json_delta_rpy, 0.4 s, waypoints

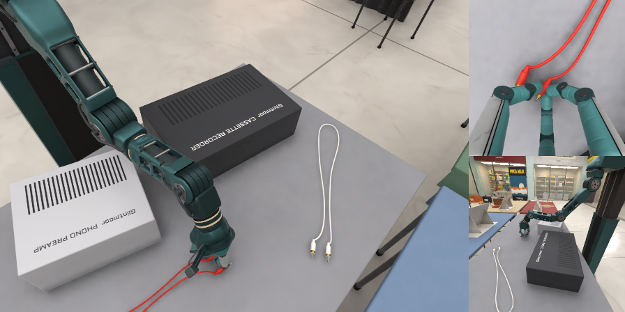R 634 33 815, 0 0 -100, -99 16 0, 6, tips 0 -17 152, 7 4 149, -7 4 149. Base. Camera 838 -147 1563, -41 46 -79, 70 71 6

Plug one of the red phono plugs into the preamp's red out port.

{"arm": {"position": {"x": 0.2, "y": 0.0, "z": 0.4}, "rotation": {"roll": 0.0, "pitch": 0.1, "yaw": 0.0}, "grip": 0.19, "thumb": {"thumb_x": 0.0, "thumb_y": 33.0, "thumb_z": -22.4}, "index": {"index_x": -30.0, "index_y": -17.4, "index_z": -30.0}, "middle": {"middle_x": 29.6, "middle_y": -16.9, "middle_z": -28.9}}}
